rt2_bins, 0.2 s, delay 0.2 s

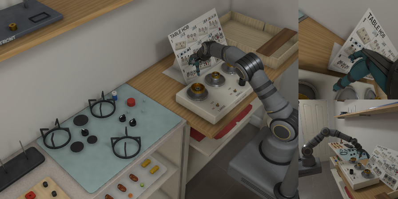R 632 -165 134, 1 0 -100, 90 -43 1, 81, tips 13 -11 103, 17 88 105, 3 90 105. Base. Camera -194 971 1159, 54 -52 -66, -71 -70 -3

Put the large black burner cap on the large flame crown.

0 128 128 128 128 128 128 0 128 128 128 128 128 128 128 128 128 140 159 128
